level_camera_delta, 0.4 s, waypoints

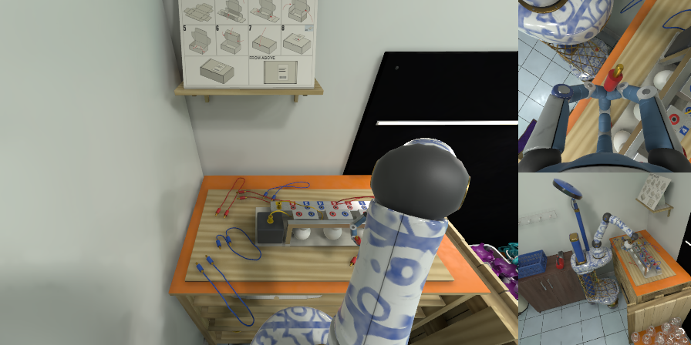R 288 544 315, -45 85 -29, -13 26 96, 0, tips 0 -4 133, 4 7 134, -6 4 134. Base. Head 0 40. Camera 1607, 0 65 76, 100 0 0

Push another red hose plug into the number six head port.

R453456498498511504535t500522476i472479461m531483460 B500500500 E500502
